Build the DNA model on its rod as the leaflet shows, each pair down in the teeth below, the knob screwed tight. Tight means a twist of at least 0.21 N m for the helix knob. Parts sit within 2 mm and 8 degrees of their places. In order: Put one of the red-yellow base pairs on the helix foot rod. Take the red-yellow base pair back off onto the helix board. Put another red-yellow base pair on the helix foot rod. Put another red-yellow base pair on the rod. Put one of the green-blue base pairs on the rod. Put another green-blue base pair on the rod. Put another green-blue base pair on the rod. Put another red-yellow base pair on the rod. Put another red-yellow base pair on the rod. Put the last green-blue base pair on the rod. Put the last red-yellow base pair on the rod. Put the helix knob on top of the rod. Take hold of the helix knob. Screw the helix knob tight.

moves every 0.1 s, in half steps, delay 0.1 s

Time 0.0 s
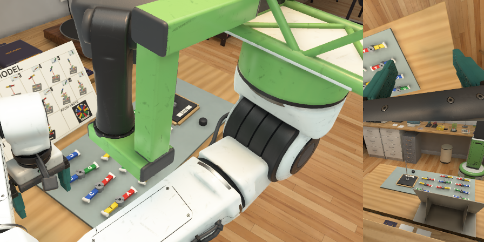C539 R440657369500600500431500427094e469607292

hold
B501499499
B505496498
B510492497
B515488495
B520484492
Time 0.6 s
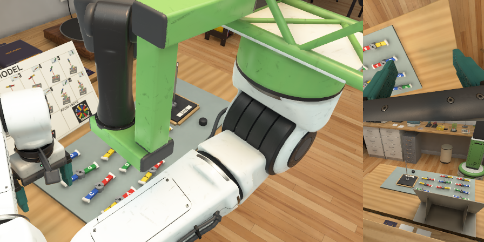C539 R440657373500600500431500428094e468607296

B524480491
B528477489
B531474488
B534472487
B537470486
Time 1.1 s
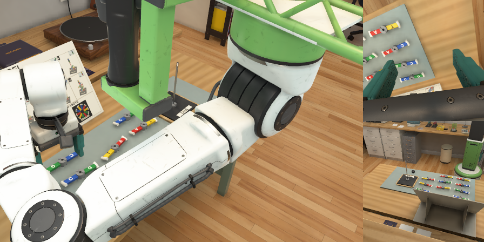C539 R441657400500600500428500431094e467607319

B539468485
B540467485
B540467485
B539468485
B538468485
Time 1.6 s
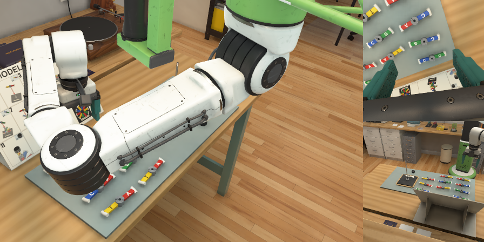C539 R444657433500600500425500434094e465607353

B537469485
B535472486
B532474488
B529476489
B525480490
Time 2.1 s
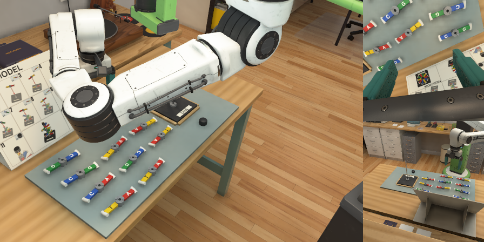C539 R449657466500600500421500438094e466607386

B521484492
B516487494
B511491496
B506495498
hold
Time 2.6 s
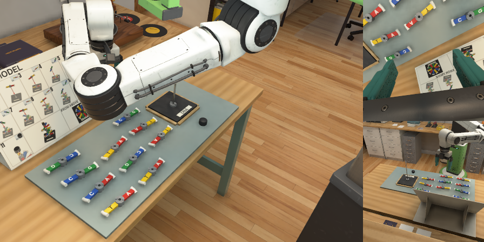C539 R452657484500600500419500441094e467607403

hold
hold
hold
hold
R512516488502504501493
R522536472501510503483
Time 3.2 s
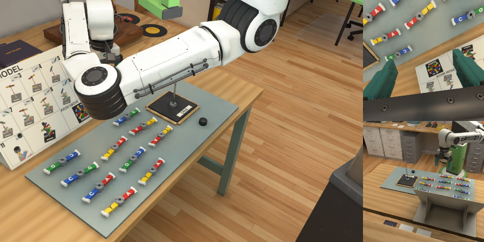C539 R452657484500600500419500441094e467607403

R526554459505520504500
R524562453509530504472
R518566451511536505500
R518566451509538504474e560518438
R518566451509538504500e559512442
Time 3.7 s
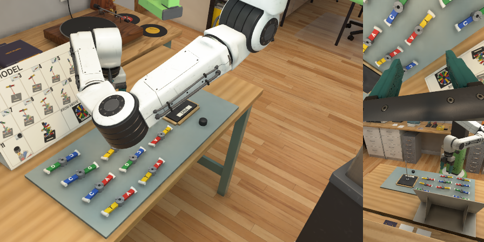C539 R458671474497600506409500458073e479614390

R520564452511538505482
R526562452512538503500
R532558455511538500489
R538556455511536500500
R544552457511536500497
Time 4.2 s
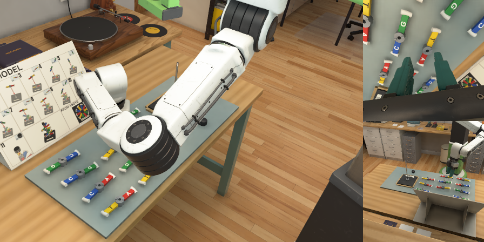C539 R464688462499599517400500492037e495617376

R547546459511536500500
R551542460512538498500
R555538462512538498500
R558536464510538496500
R561536467510538496500
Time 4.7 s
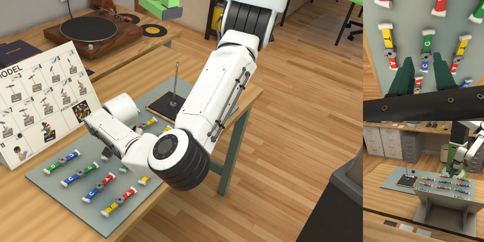C539 R478701450508596526404500529034e509617367

R561536469510534496500
R555532471508526497500
R544528477503516497500
R525516487
R509506495
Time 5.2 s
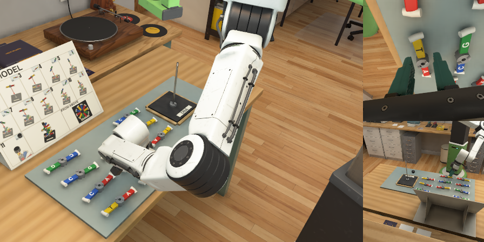C539 R492710443517594530414500550034e518615363

hold
hold
hold
R501514503
R503528503500498500500
R505536504
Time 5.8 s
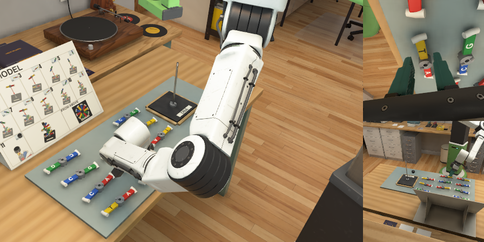C539 R492710442517594530414500550034e519616363

R502534501500498500466
R499522502
R500510500
hold
hold
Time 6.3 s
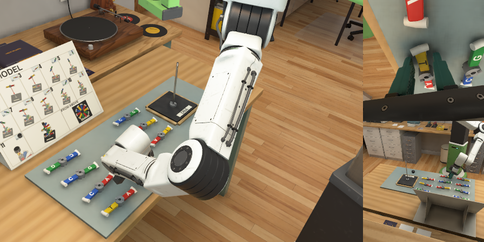C539 R492718443517594530413500549033e519620365

hold
hold
hold
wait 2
R495478507
R489456517
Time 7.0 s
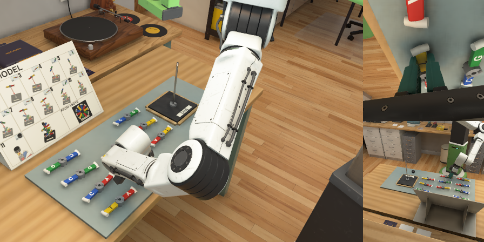C539 R492718443517594530413500549015e519620365

R472440541
R460434566500502500500
R456432579
R459434583500504500500
R462434586
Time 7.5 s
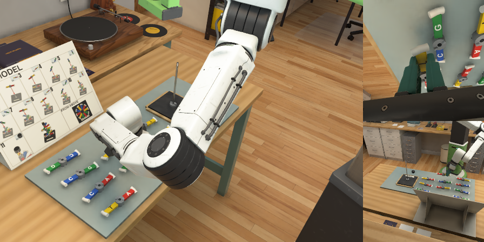C539 R484702458517594529413500550015e507617368

R466434588502502501500
R472434588502502501500
R478434590
R486434592500504500500
R492434592
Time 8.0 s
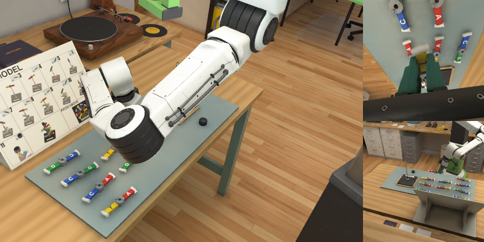C539 R477684481518594529415500552015e487616382

R503436592
R511438593500502500500
R525440592502504501500
R538444591
R553448587500502500500
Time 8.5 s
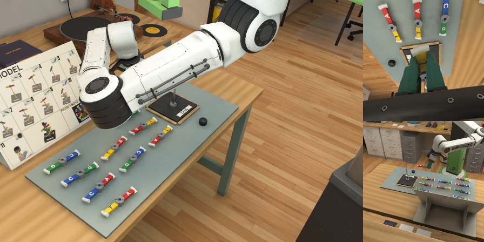C539 R480668505519594529416500555015e470613404

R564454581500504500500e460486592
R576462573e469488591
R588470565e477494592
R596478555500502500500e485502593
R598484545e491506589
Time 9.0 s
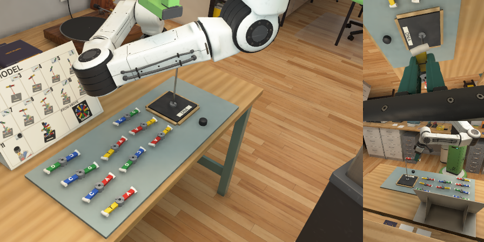C539 R497658523519594528417500556015e460611428

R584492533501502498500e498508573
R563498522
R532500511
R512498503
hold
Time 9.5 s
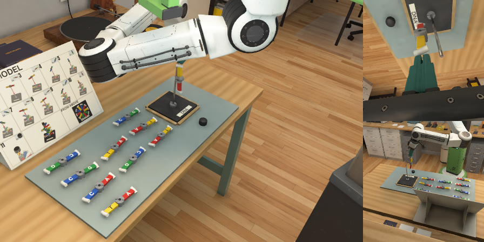C539 R515657531520594528418500557000e460612445

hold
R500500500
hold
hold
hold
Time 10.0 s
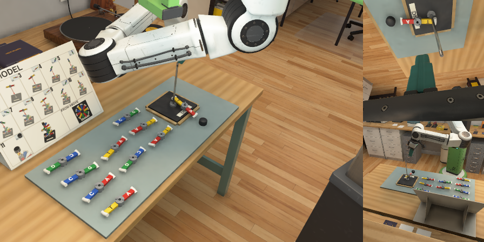C539 R516656531520594528418500557000e460612445

hold
R511506520500494500510
R521512539502488501511
R531516552502478501500
R532514552502468501515
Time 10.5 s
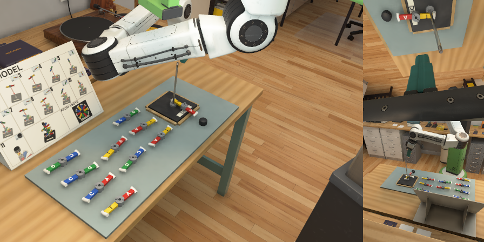C539 R518658536518594530415500552002e461614450

R537518552500462500500
R535520551502462501504
R535524551503462499500
R532530548503462499505
R533540542502462501500e535530551
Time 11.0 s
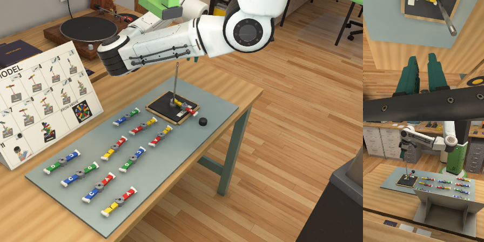C539 R527663548509593534403500525019e467620467

R527548533502462501505e537532541
R523554518502462501500e536540523
R516560502502462501503e534546506
R509560489502462501500e532546491
R502558479502462501500e527546481
